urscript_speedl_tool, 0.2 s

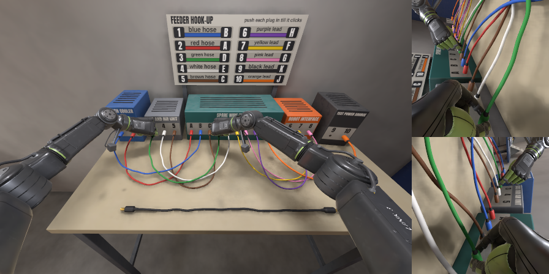R 62 450 594, 2 75 66, -100 0 2, 4, tips 15 34 125, 16 59 126, 7 46 62, -10 43 55, -22 42 51. L -255 450 591, 0 77 64, -100 0 0, 3, tips 16 -34 124, 16 -60 125, 6 -45 62, -10 -43 56, -22 -42 51. Base. Camera 516, 0 62 79, 100 0 0

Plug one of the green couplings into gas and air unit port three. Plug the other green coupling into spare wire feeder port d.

speedl(in_tool([0.000, 0.000, 0.000, 0.00, 0.00, 0.00]), a=5) # right
rq_move(255) # right
set_thumb([0.001, 0.025, -0.014]) # right
set_index([0.007, -0.024, -0.012]) # right
set_middle([-0.005, -0.005, 0.005]) # right
set_ring([0.000, 0.000, 0.000]) # right
set_little([0.000, 0.000, 0.000]) # right
speedl(in_tool([0.000, 0.000, 0.002, 0.00, 0.00, 0.00]), a=5) # left
rq_move(255) # left
set_thumb([0.000, -0.025, -0.012]) # left
set_index([0.007, 0.026, -0.009]) # left
set_middle([0.000, 0.000, 0.000]) # left
set_ring([0.000, 0.000, 0.000]) # left
set_little([0.000, 0.000, 0.000]) # left
set_base([0.000, 0.000, 0.00])
